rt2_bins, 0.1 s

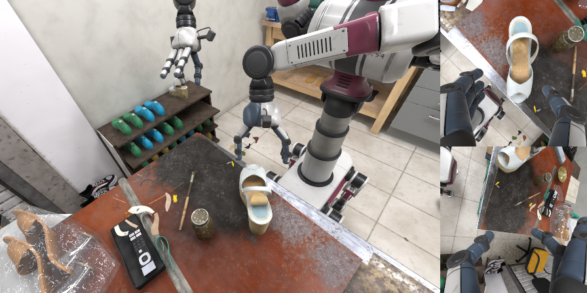R 549 -314 270, 38 34 -86, 82 29 48, 65, tips 0 -44 145, 23 103 129, 0 39 147, -23 103 129. L 578 -7 160, 28 27 -92, 64 -77 -3, 104, tips 0 62 145, 23 -60 147, 0 -60 147, -23 -60 147. Camera 907 217 594, -45 -54 -71, -70 71 -9

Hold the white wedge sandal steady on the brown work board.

0 128 127 129 134 128 120 128 128 129 127 128 128 128 128 131 128 128 128 128 131 125 121 130 125 134 44 128 128 128 128 128 128 128 128 128 128 128 128
